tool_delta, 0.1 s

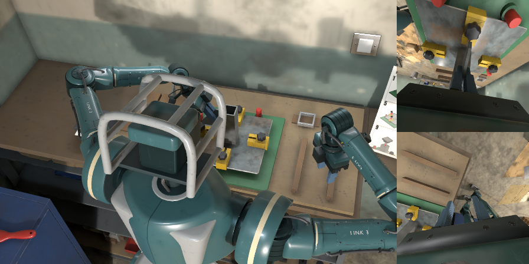R 265 1058 735, 0 100 0, 30 0 -96, 44. L -46 1122 1029, 51 85 -16, 30 0 95, 6. Base. Camera 1280, -7 76 65, 100 9 0

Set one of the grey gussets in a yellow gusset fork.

R500500500 L499500502500500500494 B500500500
